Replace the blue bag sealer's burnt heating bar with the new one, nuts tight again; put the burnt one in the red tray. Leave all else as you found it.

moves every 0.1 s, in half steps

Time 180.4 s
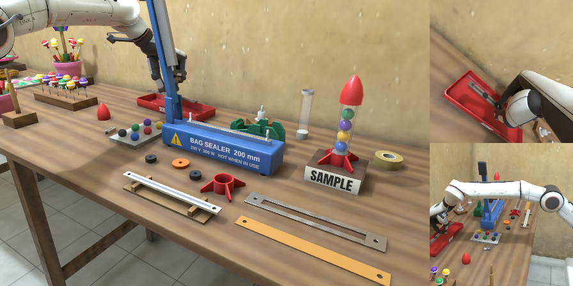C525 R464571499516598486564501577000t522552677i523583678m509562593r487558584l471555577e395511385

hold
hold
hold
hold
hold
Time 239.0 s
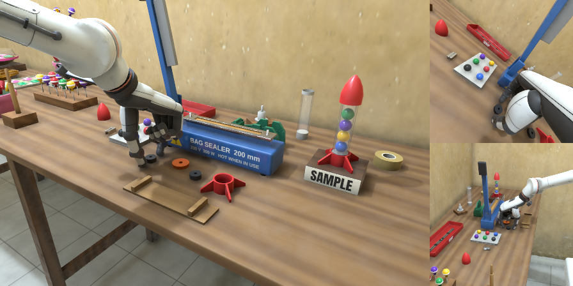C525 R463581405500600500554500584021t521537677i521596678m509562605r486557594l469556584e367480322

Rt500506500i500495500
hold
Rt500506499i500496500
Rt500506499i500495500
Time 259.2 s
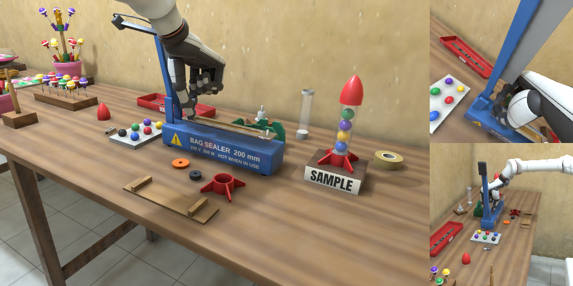C525 R486560426500600500555500583005t510546677i533581679m510564599r486559588l470558580e388484337

Rt514512496i493487494
Rt514514495i494486494
Ri495485494
Rt510516495
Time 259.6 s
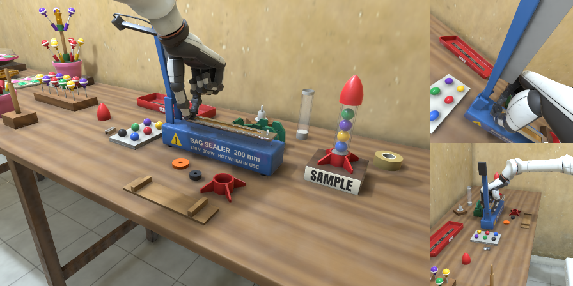C525 R486560426500600500555500583010t519543677i524584678m510564599r486559588l470558580e388484337

Rt503499500i497501500
Rt501496500i499504500
Rt500496500i500504500
Rt496497499i504502499
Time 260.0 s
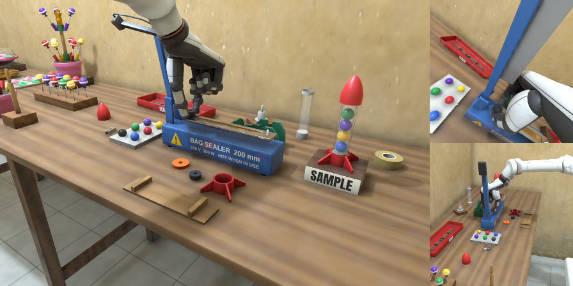C525 R486560426500600500555500583015t521539677i523588678m510564599r486559588l470558580e388484337

Rt489501500i511499500
Rt484506500i515494500
Rt485509500i514492500
Rt493510499i506491499
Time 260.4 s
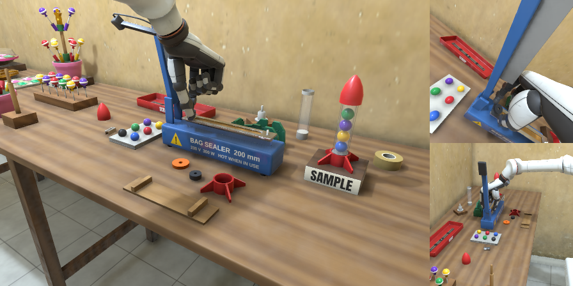C525 R486560426500600500555500583006t503545676i540582678m510564599r486559588l470558580e388484337

Rt504512499i498489498
Rt511514498i493485496
Rt514509500i493488497
Ri494489496
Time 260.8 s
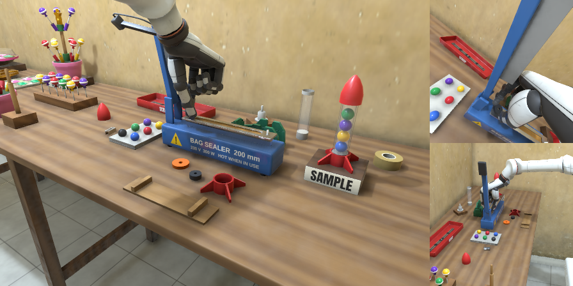C525 R486560426500600500555500583000t507550677i537578679m510564599r486559588l470558580e388484337

Rt513508499i493489495
Rt513510497
Rt514511496i493488494
Rt514512496i493487494
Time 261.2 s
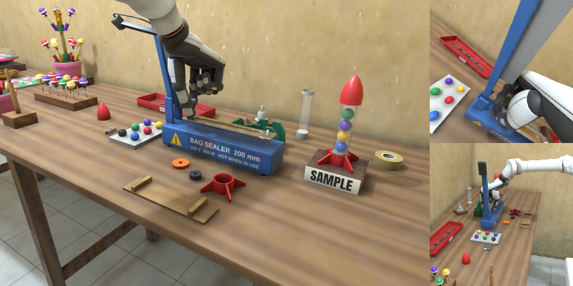C525 R486560426500600500555500583005t511546676i533581679m510564599r486559588l470558580e388484337

Rt514513496i493487494
Rt513514495i494486494
Rt512516495i496485494
Rt504499500i496500500
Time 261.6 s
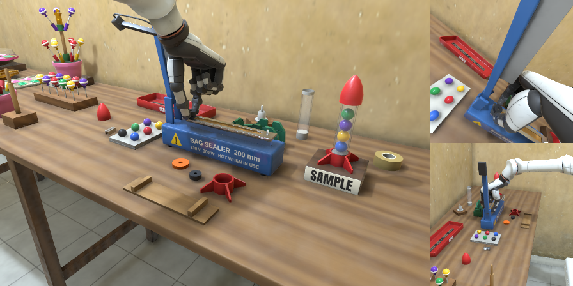C525 R486560426500600500555500583010t520543676i523584678m510564599r486559588l470558580e388484337

Rt502498500i499502500
Rt500496500i500504500
Rt498497499i502503499
Rt492499500i508500500
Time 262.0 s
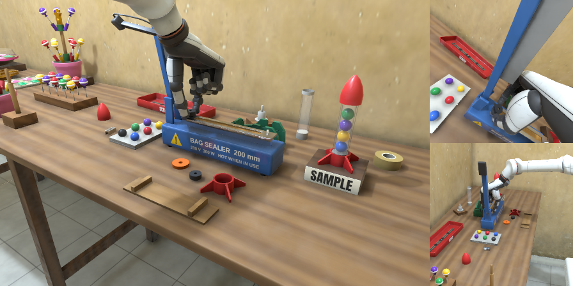C525 R486560426500600500555500583016t520539676i524588678m510564599r486559588l470558580e388484337

Rt486504500i514496500
Rt484508500i516492500
Rt490510499i510491499
Rt499511499i501490498
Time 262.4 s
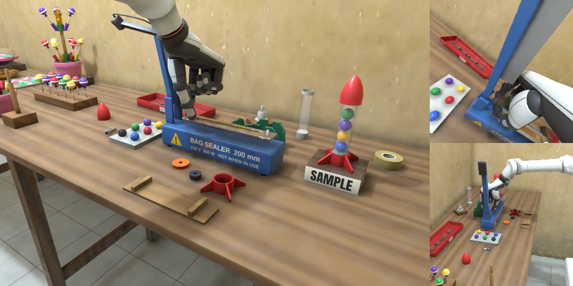C525 R486560426500600500555500583003t503547676i541580678m510564599r486559588l470558580e388484337

Rt508514499i493486497
Rt512514498i492485495
Rt513508499i494489496
Rt513508499i494489496
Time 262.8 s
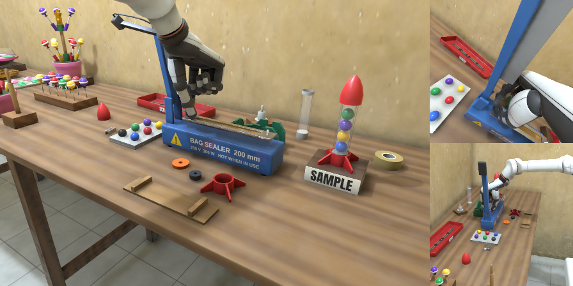C525 R486560426500600500555500583000t506550676i537577678m510564599r486559588l470558580e388484337

Rt514508498i493489495
Rt514510498i493489495
Rt515511496i493488494
Rt514513496i493487494
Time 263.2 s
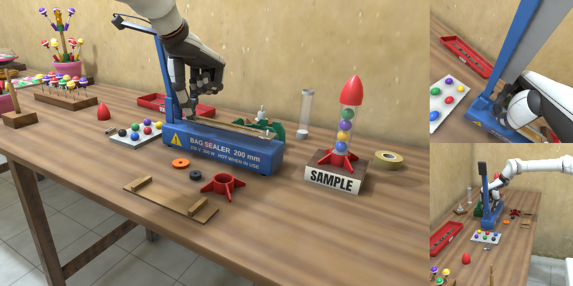C525 R486560426500600500555500583006t512545677i531582679m510564599r486559588l470558580e388484337

Rt514514495i494486494
Rt512515495i495485494
Rt511517495
Rt503499500i497501500
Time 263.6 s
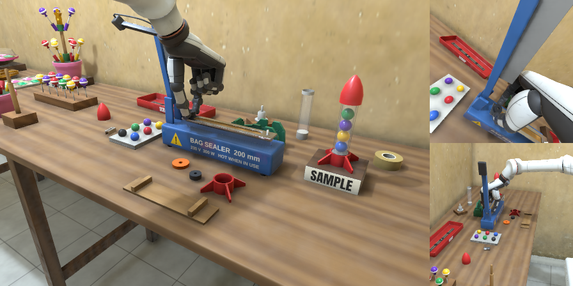C525 R486560426500600500555500583010t521543676i522585678m510564599r486559588l470558580e388484337

Rt501496500i500504500
Rt499495500
Rt494498499i506502499
Rt487502500i512498500
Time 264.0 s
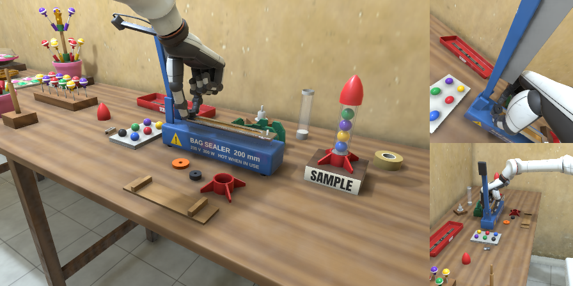C525 R486560426500600500555500583016t518538676i526588678m510564599r486559588l470558580e388484337

Rt483507500i515494500
Rt486509500i513492500
Rt496510500i505490499
Rt506513499i497487497
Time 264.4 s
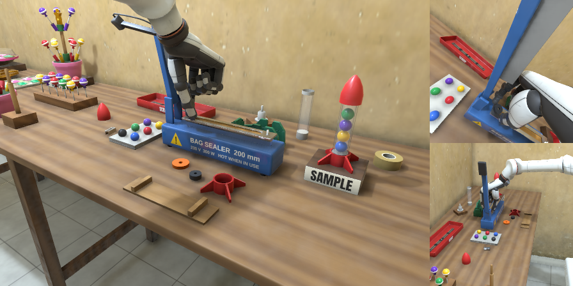C525 R486560426500600500555500583001t503549676i540578678m510564599r486559588l470558580e388484337

Rt512515498i492484495
Rt513509499i492488496
Rt513508499i493489496
Rt514508498
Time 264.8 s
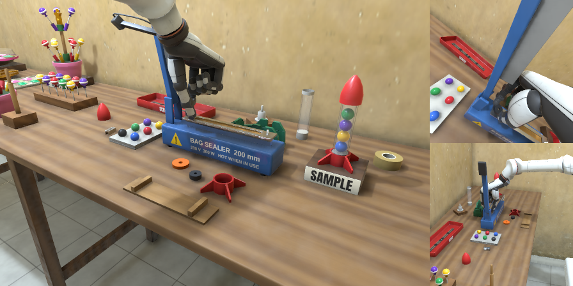C525 R486560426500600500555500583001t507548677i536579679m510564599r486559588l470558580e388484337

Rt514510498i494489495
Rt514511496i493488494
Rt515512496i492488494
Rt515513495i493486494
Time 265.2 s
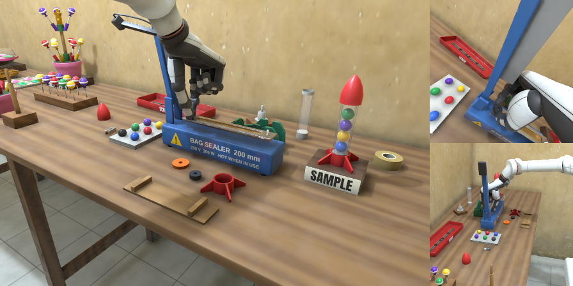C525 R486560426500600500555500583008t514544676i529583679m510564599r486559588l470558580e388484337

Rt514515495i495485494
Ri497484494
Rt502500500i497500500
Rt500497500i499503500
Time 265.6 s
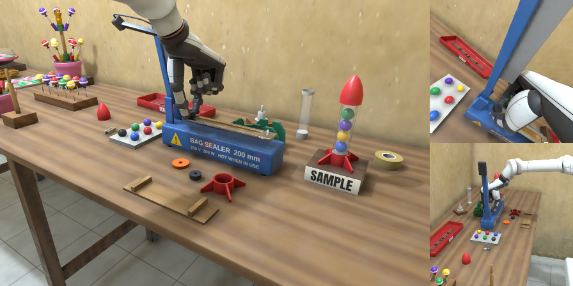C525 R486560426500600500555500583011t522542677i522585679m510564599r486559588l470558580e388484337

Rt499495500i500504500
Rt496497499i503503499
Rt490500500i510500500
Rt485505500i515495500
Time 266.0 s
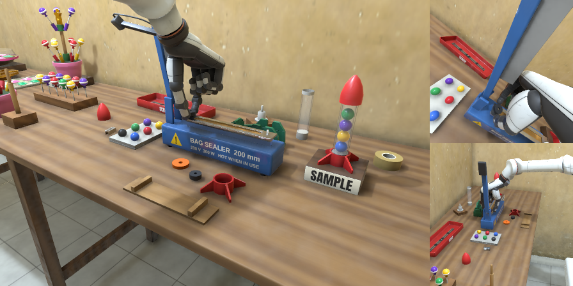C525 R486560426500600500555500583016t514539676i529588678m510564599r486559588l470558580e388484337

Rt484509500i515492500
Rt491510500i508491499
Rt501512499i499489498
Rt510514498i493486496
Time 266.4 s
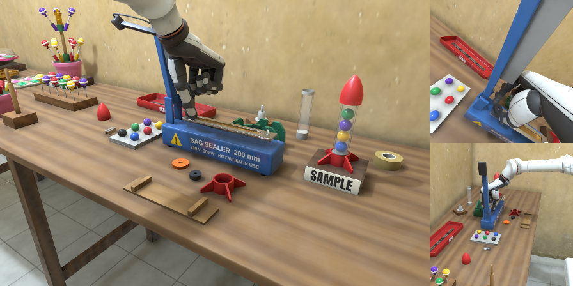C525 R486560426500600500555500583000t504550676i539578678m510564599r486559588l470558580e388484337

Rt512514498i492485495
Rt514508499i494489496
Ri494489496
Rt514509498i493489495
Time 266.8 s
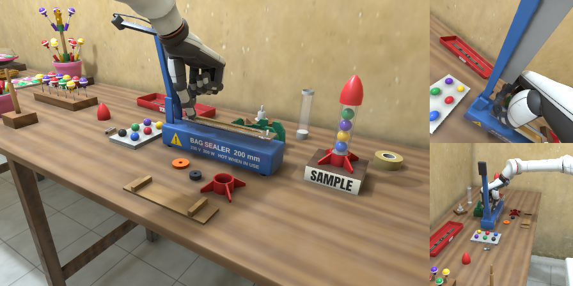C525 R486560426500600500555500583002t508548677i536579679m510564599r486559588l470558580e388484337

Rt514510497i493488494
Rt514511496i493488494
Rt514513495i493487494
Rt513514495i494486494
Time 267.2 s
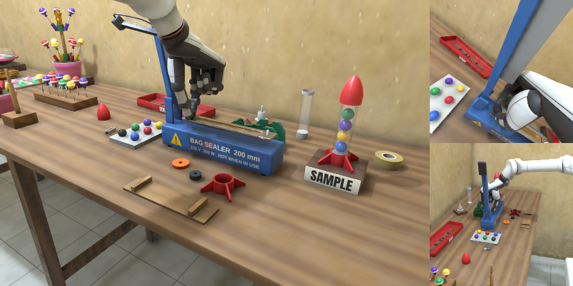C525 R486560426500600500555500583008t516544676i528583678m510564599r486559588l470558580e388484337

Rt512516495i496485494
Ri498484495
Rt502498500i498502500
Rt500495500i499504500
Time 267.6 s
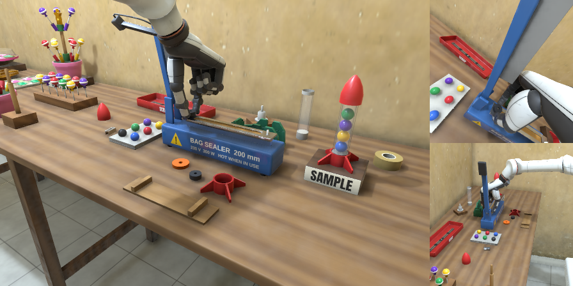C525 R486560426500600500555500583012t521541676i522586678m510564599r486559588l470558580e388484337

Rt498495500i502504500
Rt493498500i507501500
Rt486503500i513497500
Rt483508500i515493500
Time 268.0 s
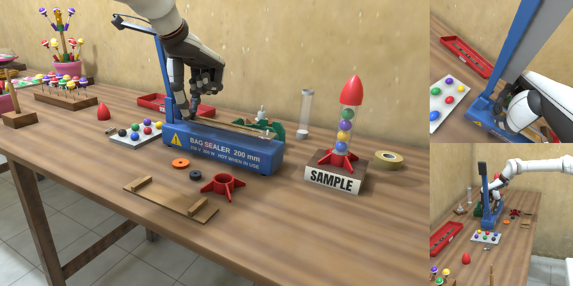C525 R486560426500600500555500583014t511540677i533586678m510564599r486559588l470558580e388484337

Rt488510500i511491500
Rt498511499i503490498
Rt507513499i495487497
Rt512515498i492485495
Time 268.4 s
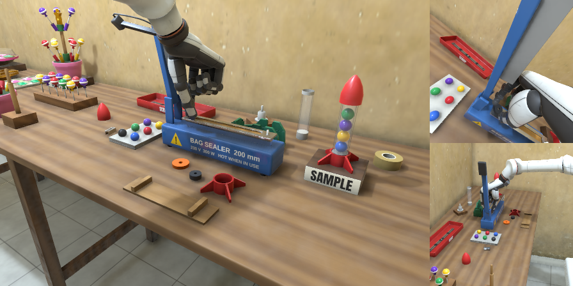C525 R486560426500600500555500583000t505551676i538577678m510564599r486559588l470558580e388484337

Rt513509499i493489496
Rt513508499
Rt514508498i494489495
Rt514510497i494488495
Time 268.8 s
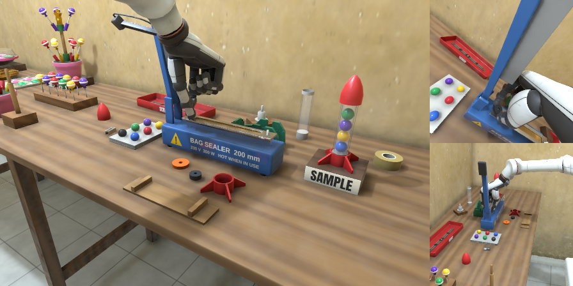C525 R486560426500600500555500583003t509547677i535580679m510564599r486559588l470558580e388484337

Rt514511496i493488494
Rt514512496i493487494
Rt513514496i493486494
Rt513515495i495485494
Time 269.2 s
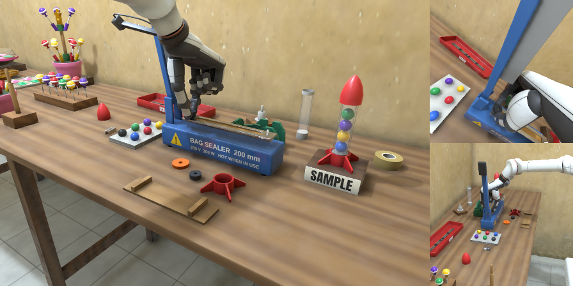C525 R486560426500600500555500583009t517543677i526584679m510564599r486559588l470558580e388484337

hold
Rt504499499i498501499
Rt501496500i499504500
Rt500496500i500504500
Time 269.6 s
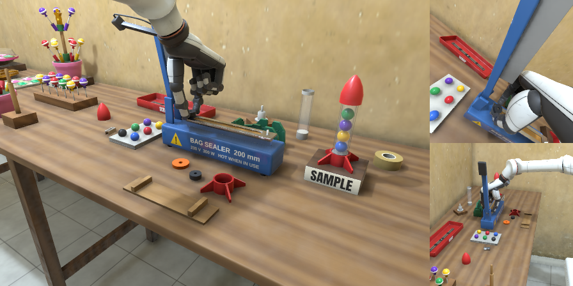C525 R486560426500600500555500583014t521540676i522587678m510564599r486559588l470558580e388484337

Rt495498500i504502500
Rt489501500i511499500
Rt483506500i515494500
Rt485509500i514492500
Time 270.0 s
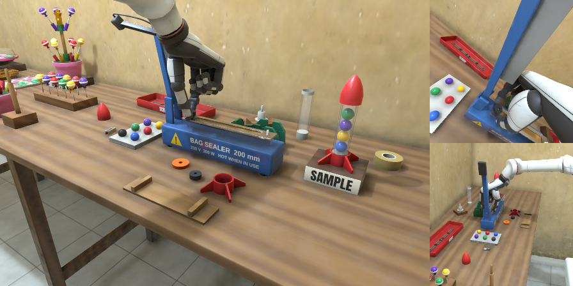C525 R486560426500600500555500583011t507542677i536585678m510564599r486559588l470558580e388484337

Rt493510499i506491499
Rt504512499i498488498
Rt511514499i493485496
Rt514509500
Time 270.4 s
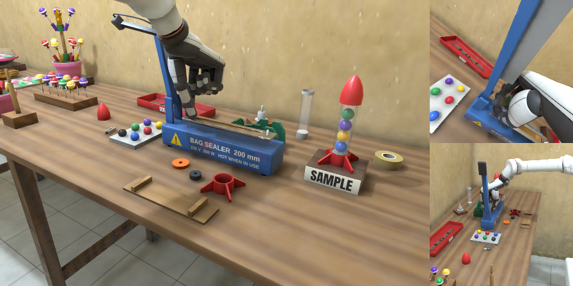C525 R486560426500600500555500583000t505551676i538577678m510564599r486559588l470558580e388484337

Rt513508499i494489496
Rt513508498i493489495
Rt513509498
Rt514510497i493488494
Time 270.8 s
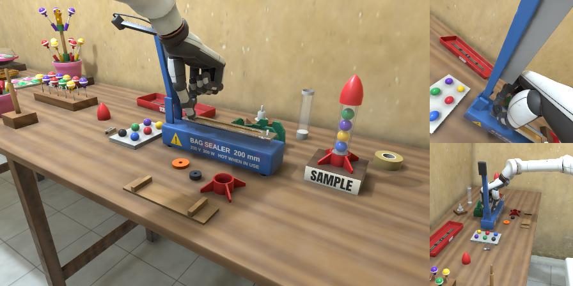C525 R486560426500600500555500583003t509547677i535580679m510564599r486559588l470558580e388484337

Rt515512496i493488494
Rt515513496i492487494
Rt514514495
Rt513516495i496484494
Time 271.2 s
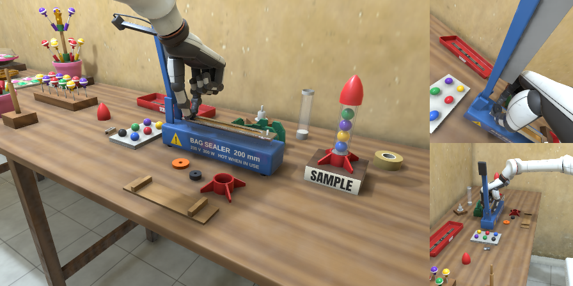C525 R486560426500600500555500583009t518543676i525584679m510564599r486559588l470558580e388484337

Rt505499500i497500500
Rt502497500i498502500
Rt500495500i500504500
Rt498497499i502503499
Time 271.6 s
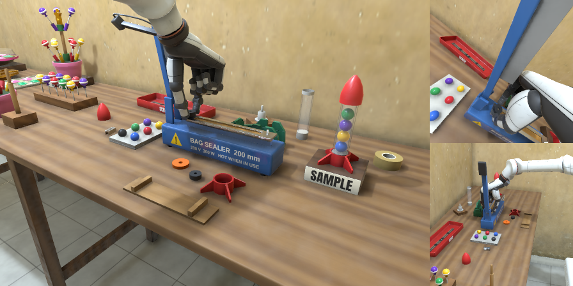C525 R486560426500600500555500583015t521539677i522588679m510564599r486559588l470558580e388484337

Rt491499500i508500500
Rt485505500i514496500
Rt484509500i516492500
Rt490510499i510491499
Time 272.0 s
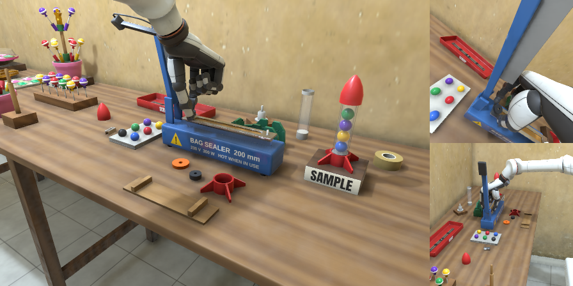C525 R486560426500600500555500583008t504544676i539583678m510564599r486559588l470558580e388484337

Rt500511499i501490498
Rt509513499i494486497
Rt512514498i492485495
Rt513509499i493488496
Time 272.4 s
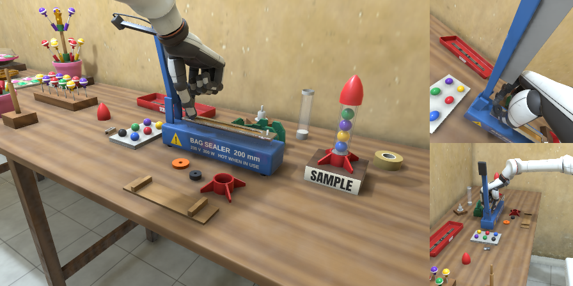C525 R486560426500600500555500583000t505550676i538577678m510564599r486559588l470558580e388484337

Rt513509499
Rt514509498i493489495
Rt515510497i493489494
Rt515511497i492488494
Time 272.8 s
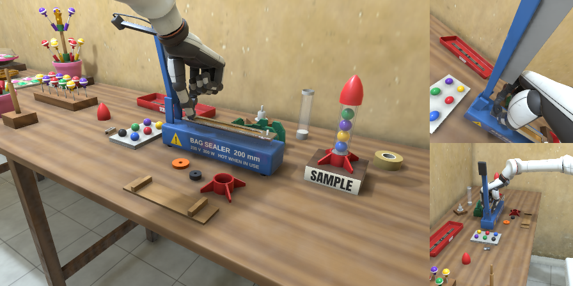C525 R486560426500600500555500583005t509546676i533581679m510564599r486559588l470558580e388484337

Rt515512496i493487494
Rt514514495i494485494
Rt512516495i496484494
hold
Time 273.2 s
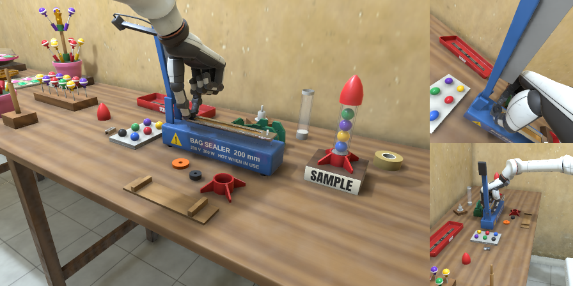C525 R486560426500600500555500583010t521543677i523584678m510564599r486559588l470558580e388484337

Rt503514496i500486495
Rt500504498i500496498
Rt499496500i500504500
Rt500495500i500504500
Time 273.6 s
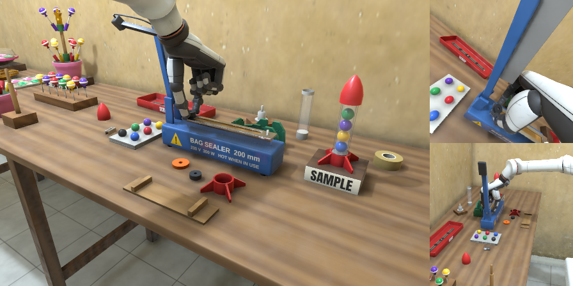C525 R486560426500600500555500583013t521541676i522587678m510564599r486559588l470558580e388484337

hold
hold
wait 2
Rt500501500i499502500m500499502r500500501
Rt500503500i499504500m499498506r499500503l500498504
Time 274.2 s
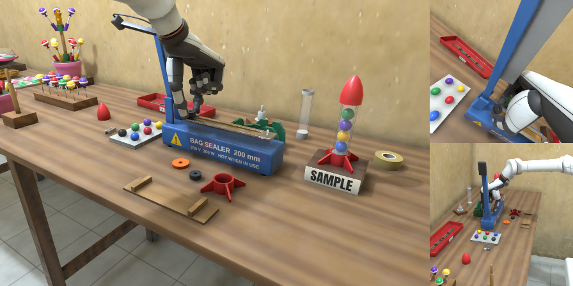C525 R486560426500600500555500583017t521538676i522589678m510563600r486559589l470558580e388484337

Rl501498504
Rt500503500i500495500m499499504r500498505l500498504
Rt500504500i500495500r500498503
Rt500504500i500494500
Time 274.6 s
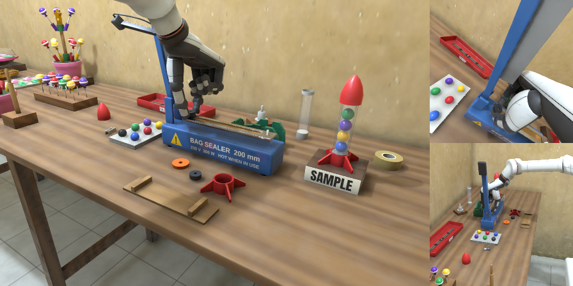C525 R486560426500600500555500583011t521541677i522587678m509561605r486557594l469555584e388484337

Rt500499500i501494500
Rt501503499i501496499
Rt501509498i502491497m500500497r500501497l501501497
Rt501515496i502487495m500499495r500500496l501501496
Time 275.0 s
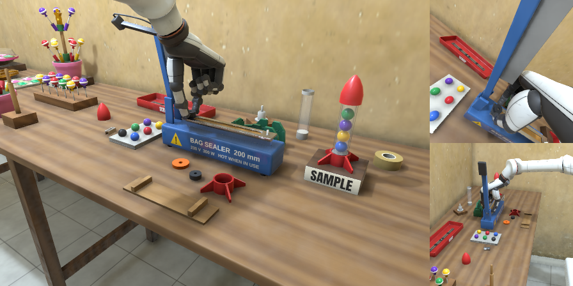C525 R486560426500600500555500583010t521542676i523585678m509562604r486557592l470556583e388484337

Rt501515496i502486495m500500495r500500496
Rt501515496i502486495m500500495r500500496l501501496
Rm500500495r500500496
Rr500501496l501501497
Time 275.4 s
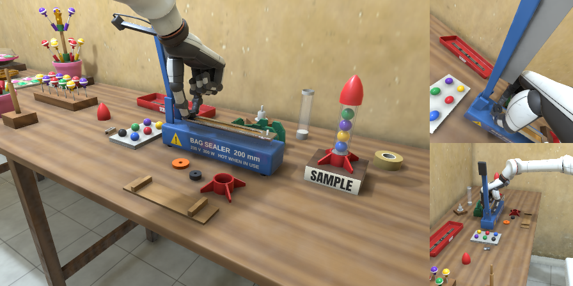C525 R486560426500600500555500583009t521543676i523585678m509562597r486557587l470557578e388484337

Rm500500496r500501496l500501497
Rm500500496r500501496l500501497
hold
Rm500500496r500501496l500501497
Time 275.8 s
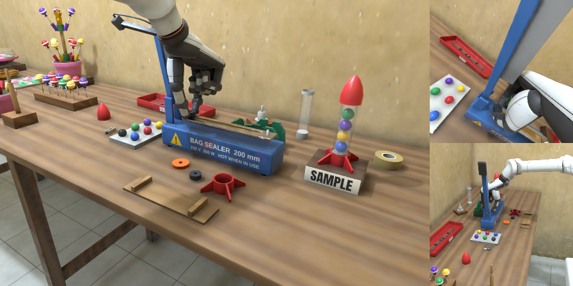C525 R486560426500600500555500583009t521543676i523585678m509562593r486558583l469558575e388484337

hold
Rm500501497r499501497l500501498
Rm500502498r499502498
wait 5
Rt501512497i502488496m500500501r500500501l500500501
Rt500498500i500502500m500500503r500499502l500499502
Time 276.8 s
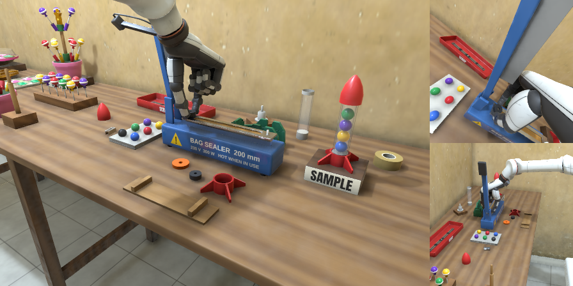C525 R486560426500600500555500583010t521543676i523585678m509564589r486560580l469559573e388484337

Rt499495500i501505500m500499504r500499503l501499503
Rt494497500i506503500m500499504r500499503l501499503
Rt487501500i512499500m500500503r500500503l501500503
Rt483507500i515493500m500500503r500500503
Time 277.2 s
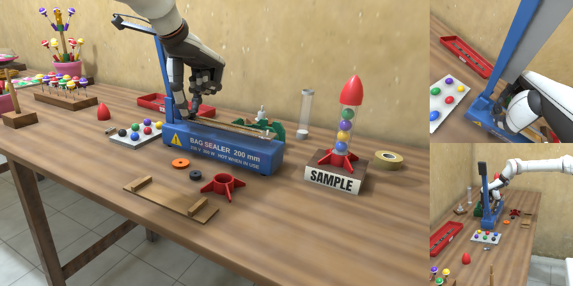C525 R486560426500600500555500583015t515539676i529588678m509563594r486559584l469558576e388484337

Rt486509500i513492500l501500502
Rt496510500i505491499m500500502
Rt506512499i496488497r500499501
Rt512515498i492485495m500500502r500499501l500500501
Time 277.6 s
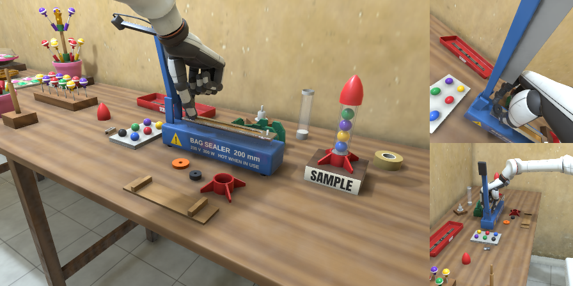C525 R486560426500600500555500583000t504550676i540578677m509563597r486559586l469558578e388484337

Rt514509499i493488496
Ri494489496r500500501
Rt514508499i494489496
Rt514510497i493489495r500500501l501499501
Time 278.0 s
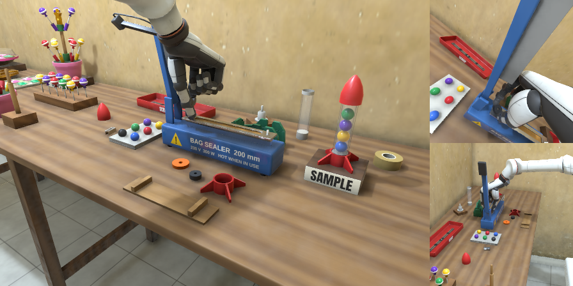C525 R486560426500600500555500583001t508548677i537579678m509563598r486558587l469558579e388484337

Rt514511496i492489494
Rt515512495i492488494m500500501
Rt514514495i493487494
Rt513516495i495485495
